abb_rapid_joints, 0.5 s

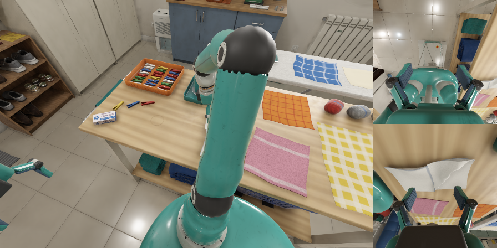R joints 64 1 113 -26 59 -53, 135 -545 102, -27 3 -96, 6 -100 -4, 84. L joints -40 33 74 -15 87 43, 438 -31 268, 0 0 -100, 0 -100 0, 96. Torso joints 532. Camera 86 -69 641, 21 -57 -79, -94 -34 0
T_ROB_R: MoveAbsJ [64.3,1.4,112.9,-26.2,58.8,-52.9], vmax, fine, tool0;
T_ROB_R: g_MoveTo 84.0;
T_ROB_L: MoveAbsJ [-40.4,33.0,73.7,-15.2,86.7,43.1], vmax, fine, tool0;
T_ROB_L: g_MoveTo 96.0;
Set_torso [531.8];

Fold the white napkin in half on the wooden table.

T_ROB_R: MoveAbsJ [61.2,0.1,115.1,-30.6,57.7,-50.0], vmax, fine, tool0;
